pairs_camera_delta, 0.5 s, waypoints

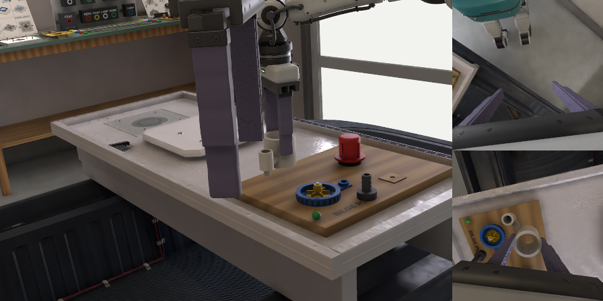R 108 -14 1175, 8 94 32, -28 -29 92, 63. L 12 1 516, 9 94 32, -18 33 -93, 128. Base. Camera 1250, -9 -94 -32

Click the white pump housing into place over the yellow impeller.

R: position x=+21 y=+5 z=-36 rotation rx=-4.6 ry=-51.1 rz=-17.4 grip=-12 | L: position x=+0 y=+0 z=+0 | base forward=+0 left=+0 turn_left=+0.0
